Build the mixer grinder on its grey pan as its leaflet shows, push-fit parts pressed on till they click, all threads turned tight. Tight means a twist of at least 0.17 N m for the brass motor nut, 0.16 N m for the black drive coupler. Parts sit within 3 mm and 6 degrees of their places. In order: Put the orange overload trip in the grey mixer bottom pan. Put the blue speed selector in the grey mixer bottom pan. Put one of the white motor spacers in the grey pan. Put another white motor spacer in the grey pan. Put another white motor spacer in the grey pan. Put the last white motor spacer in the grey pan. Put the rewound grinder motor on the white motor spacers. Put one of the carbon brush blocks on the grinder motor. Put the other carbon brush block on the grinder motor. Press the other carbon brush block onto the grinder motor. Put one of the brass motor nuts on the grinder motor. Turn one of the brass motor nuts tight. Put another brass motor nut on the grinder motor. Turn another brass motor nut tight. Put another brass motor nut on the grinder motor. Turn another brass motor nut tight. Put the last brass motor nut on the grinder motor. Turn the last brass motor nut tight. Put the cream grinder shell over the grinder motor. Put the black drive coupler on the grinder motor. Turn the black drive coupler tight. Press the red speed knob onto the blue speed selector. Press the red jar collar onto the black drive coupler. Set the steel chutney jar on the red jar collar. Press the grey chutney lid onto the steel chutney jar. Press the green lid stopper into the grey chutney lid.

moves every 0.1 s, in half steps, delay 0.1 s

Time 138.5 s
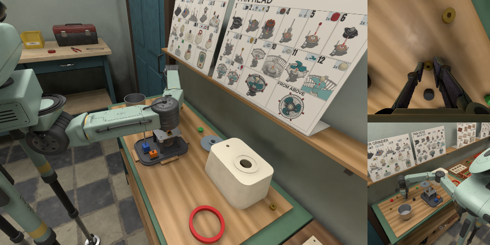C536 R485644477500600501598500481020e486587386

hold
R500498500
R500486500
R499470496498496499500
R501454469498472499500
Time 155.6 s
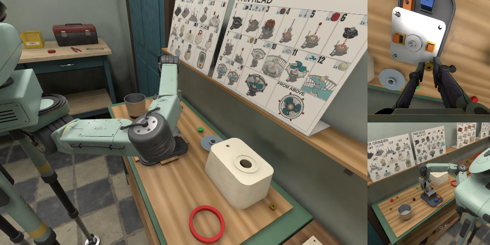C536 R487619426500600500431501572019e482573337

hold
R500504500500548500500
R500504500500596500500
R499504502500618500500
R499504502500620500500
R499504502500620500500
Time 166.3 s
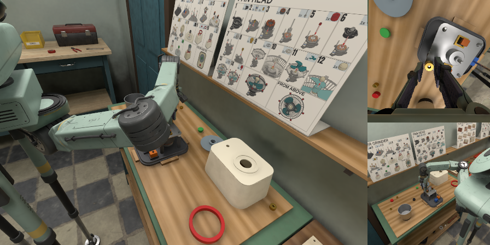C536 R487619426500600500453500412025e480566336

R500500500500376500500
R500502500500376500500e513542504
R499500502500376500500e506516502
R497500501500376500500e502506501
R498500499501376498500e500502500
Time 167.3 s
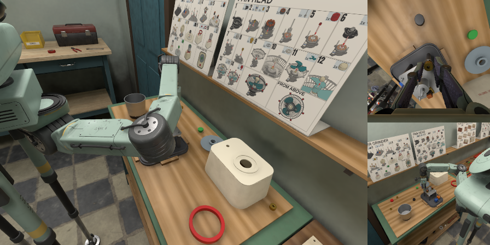C536 R487619426500600500600500506025e482573337

R500500500499376502500e500498500
R502500501500376500500
R500500500500378500500e500500500
R500502500500376500500e499498497
R501500498500376500500e500502500
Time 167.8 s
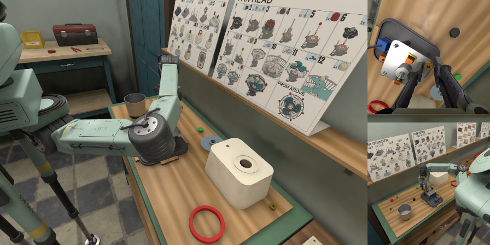C536 R487619426500600500539500592025e482573337

R500500500500376500500e500500500
R502500501500376500500e501502503
R500498500500376500500e496486499
R500500500500404500500
R500500500500452500500
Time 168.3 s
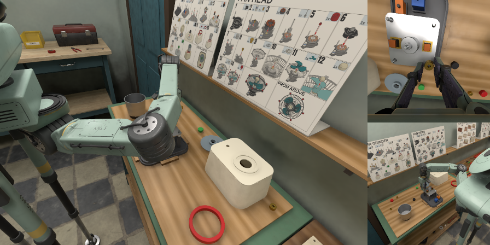C536 R487619426500600500434500575025e482572337

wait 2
R500500500500500500500
hold
R500500500
R500500500500500500490
hold
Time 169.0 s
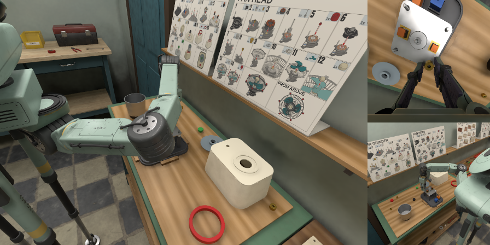C536 R487619426500600500419500559025e482572337

hold
hold
R500500500
hold
R500500500500526500493
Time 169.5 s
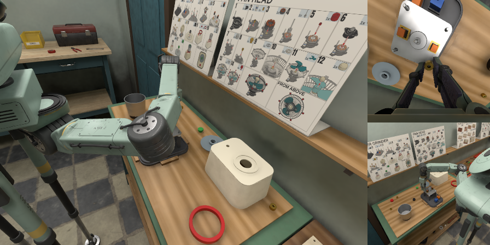C536 R487619426500600500419500559020e482572337

R500500500500574500504e490470497
R500500500500610500500
R500500500500620500500
R500500500500624500500
R500500500500622500500e491476501
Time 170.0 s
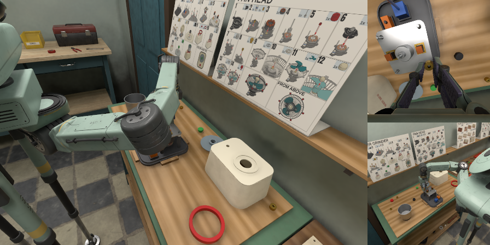C536 R487619426500600500486500599019e480566336

R499500502500622500500e495486503
R499500502500624500500e501502503
R499500502500624500500e501500503
R501500503500622500500e503506503
R501500503500622500500e500500500
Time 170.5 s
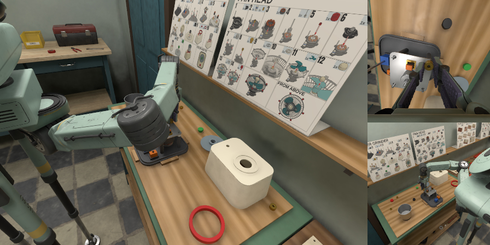C536 R487619426500600500582500557019e479562336

R501500503500622500500e502506501
R501500503500622500500e500500500
R501500503500622500500e499496502
R502500501501624498500e500498500
R502500501501624498500e500500500
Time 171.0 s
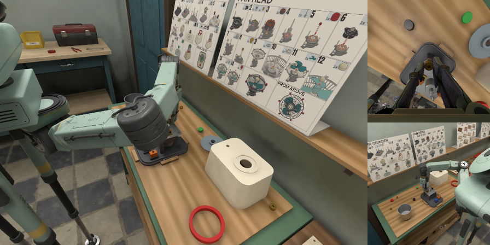C536 R487619426500600500581500442019e479562336

R502500501500622500500e500502500
R502500501500624500500e499500502
R502500501500624500500e501504503
R502500501498626499500e502502501
R502500501498626499500e502502501
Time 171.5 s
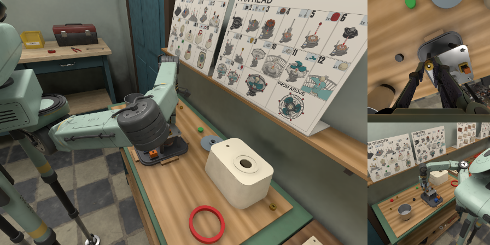C536 R487619426500600500494500400019e479563336

R503500499498622499500e496490499
R503500499500622500500e500500500
R503500499500622500500e496492499
R501500498498596499500
R500500500498550499500
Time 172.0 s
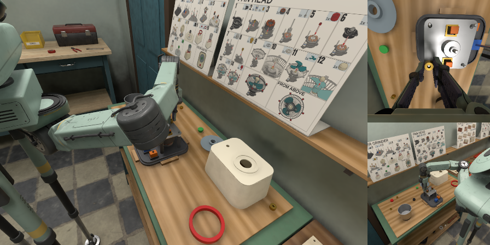C536 R487619426500600500409500459019e478562336

hold
hold
R501500498500500500510
R501500498500500500505
hold
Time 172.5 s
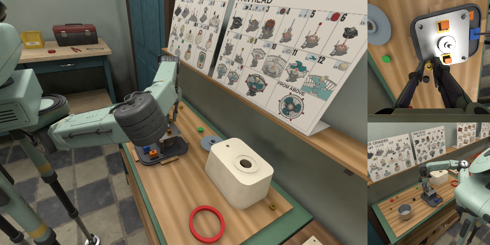C536 R487619426500600500404500471025e477559336

hold
R499500502500492500500
R499500502500450500500
R502498501500404500500e516538501
R502498501500382500500
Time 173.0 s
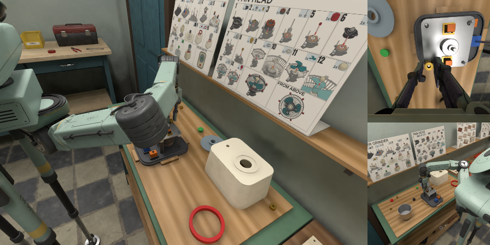C536 R487619426500600500414500449025e478561336

R500500500500380500500
R500500500500378500500
R500500500500376500500
R500500500500376500500
R498500499500378500500e502508501
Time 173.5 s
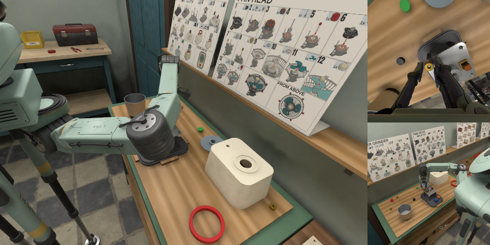C536 R487619426500600500519500402025e482573337

R498500499500378500500e500502500
R500500500500376500500e496488499
R500502500500378500500
R500500500500380500500e500498500
R500500500500378500500e500500500
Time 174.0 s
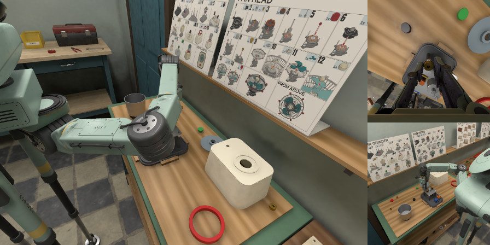C536 R487619426500600500593500462025e482572337

R500500500500376500500
R500500500500378500500e499498497
R500500500500378500500
R501498498500378500500e499498497
R500502500499378502500e498494499
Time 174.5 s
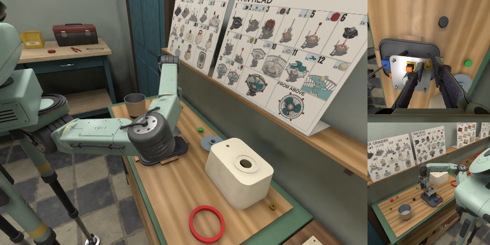C536 R487619426500600500575500567025e482573337

R503500499500376500500
R500500500500374500500e498494499
R500500500500378500500
R500498500500376500500e498492499
R500500500500376500500e499496502
